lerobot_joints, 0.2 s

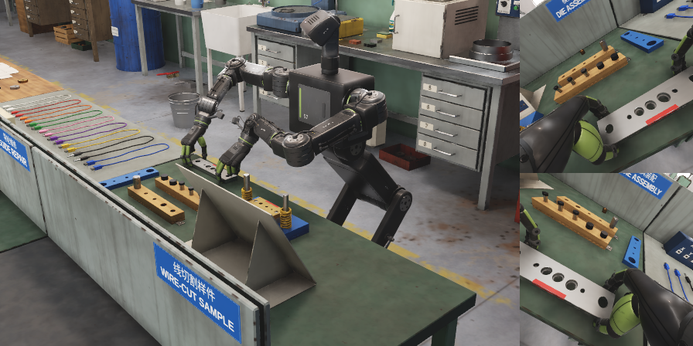R joints 90 95 -107 126 63 -40 44, 387 -356 16, 0 18 -98, 100 1 0, 50, tips 15 14 125, 24 79 126, 7 79 125, -10 40 59, -21 41 54. L joints 76 -3 -93 103 38 -93 108, 384 -155 17, -1 -17 -99, -100 1 1, 50, tips 15 -15 125, 23 -80 125, 7 -80 125, -10 -41 56, -22 -41 52. Torso joints 369. Base. Camera 1590 1516 939, -58 -71 -41, -77 64 -3
{"right_j1.pos": 89.9, "right_j2.pos": 95.2, "right_j3.pos": -107.3, "right_j4.pos": 125.6, "right_j5.pos": 62.9, "right_j6.pos": -40.2, "right_j7.pos": 43.8, "right_grip.pos": 52, "right_thumb_x.pos": 15.0, "right_thumb_y.pos": 14.0, "right_thumb_z.pos": 124.5, "right_index_x.pos": 23.6, "right_index_y.pos": 78.6, "right_index_z.pos": 125.6, "right_middle_x.pos": 6.6, "right_middle_y.pos": 78.6, "right_middle_z.pos": 124.9, "right_ring_x.pos": -9.6, "right_ring_y.pos": 39.8, "right_ring_z.pos": 59.2, "right_little_x.pos": -21.3, "right_little_y.pos": 40.7, "right_little_z.pos": 53.8, "left_j1.pos": 75.8, "left_j2.pos": -3.0, "left_j3.pos": -93.1, "left_j4.pos": 103.3, "left_j5.pos": 38.1, "left_j6.pos": -92.6, "left_j7.pos": 108.1, "left_grip.pos": 52, "left_thumb_x.pos": 14.9, "left_thumb_y.pos": -15.5, "left_thumb_z.pos": 124.5, "left_index_x.pos": 23.3, "left_index_y.pos": -80.2, "left_index_z.pos": 125.3, "left_middle_x.pos": 6.5, "left_middle_y.pos": -80.1, "left_middle_z.pos": 124.9, "left_ring_x.pos": -10.3, "left_ring_y.pos": -41.1, "left_ring_z.pos": 56.5, "left_little_x.pos": -21.7, "left_little_y.pos": -41.4, "left_little_z.pos": 51.6, "t1.pos": 369.0, "forward.pos": 0.0, "left.pos": 0.0, "turn_left.pos": 0.0}

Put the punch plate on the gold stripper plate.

{"right_j1.pos": 91.3, "right_j2.pos": 95.5, "right_j3.pos": -104.4, "right_j4.pos": 127.2, "right_j5.pos": 65.6, "right_j6.pos": -44.0, "right_j7.pos": 43.4, "right_grip.pos": 37, "right_thumb_x.pos": 18.1, "right_thumb_y.pos": 53.4, "right_thumb_z.pos": 112.5, "right_index_x.pos": 21.6, "right_index_y.pos": 55.9, "right_index_z.pos": 120.7, "right_middle_x.pos": 5.7, "right_middle_y.pos": 57.0, "right_middle_z.pos": 118.8, "right_ring_x.pos": -9.6, "right_ring_y.pos": 40.9, "right_ring_z.pos": 56.9, "right_little_x.pos": -21.0, "right_little_y.pos": 40.6, "right_little_z.pos": 52.2, "left_j1.pos": 77.3, "left_j2.pos": -2.1, "left_j3.pos": -90.8, "left_j4.pos": 105.2, "left_j5.pos": 39.7, "left_j6.pos": -94.5, "left_j7.pos": 107.3, "left_grip.pos": 36, "left_thumb_x.pos": 18.0, "left_thumb_y.pos": -53.6, "left_thumb_z.pos": 112.4, "left_index_x.pos": 21.6, "left_index_y.pos": -58.6, "left_index_z.pos": 121.4, "left_middle_x.pos": 5.2, "left_middle_y.pos": -60.0, "left_middle_z.pos": 119.1, "left_ring_x.pos": -10.2, "left_ring_y.pos": -43.1, "left_ring_z.pos": 55.7, "left_little_x.pos": -21.6, "left_little_y.pos": -42.3, "left_little_z.pos": 50.7, "t1.pos": 369.2, "forward.pos": 0.3, "left.pos": 0.2, "turn_left.pos": 0.0}
